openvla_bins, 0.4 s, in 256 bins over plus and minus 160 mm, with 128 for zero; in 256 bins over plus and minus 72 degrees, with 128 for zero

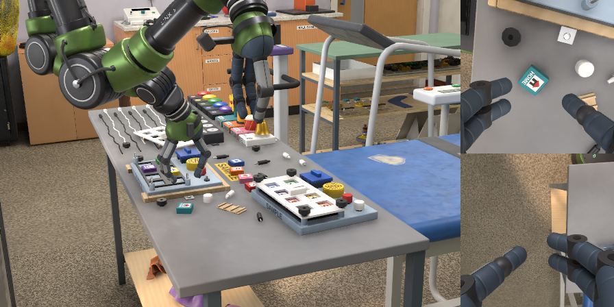R 37 -69 993, 4 95 30, -35 -27 90, 20, tips 0 -19 145, 12 18 147, -12 18 147. L -109 49 1500, -1 96 29, 89 -12 44, 49, tips 0 33 145, 12 -33 146, -12 -33 146. Base. Camera 1387, -3 -95 -30

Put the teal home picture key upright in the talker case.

128 128 128 128 128 128 41 128 128 128 128 128 128 128 128 128 127 149 128 129 170 139 101 128 128 128 128 128 128 128 128 128 128 128 128
